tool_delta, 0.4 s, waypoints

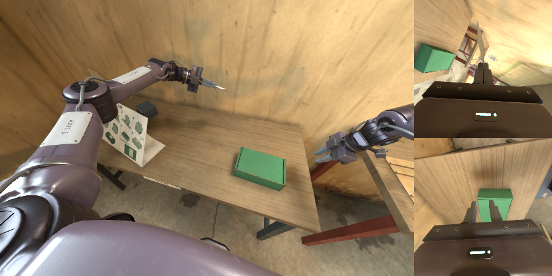R 480 499 336, -20 95 22, -34 14 -93, 28. L 34 324 627, 95 30 -2, 29 -91 30, 0. Base. Head 20 48. Camera 709, 0 75 67, 100 0 0

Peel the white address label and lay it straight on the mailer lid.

R500500500500500500500 L501500500500500500499 B486425496
